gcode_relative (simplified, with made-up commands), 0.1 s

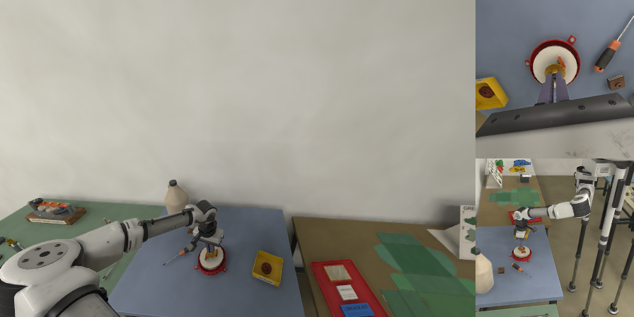R 658 109 86, 0 0 -100, 32 95 0, 7. Base. Camera 261 -1 748, 87 -1 -49, -1 -100 0

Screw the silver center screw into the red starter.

G91 G1 X0.0 Y-0.4 Z0.0 A0.0 B0.0 C-4.4 S16.8
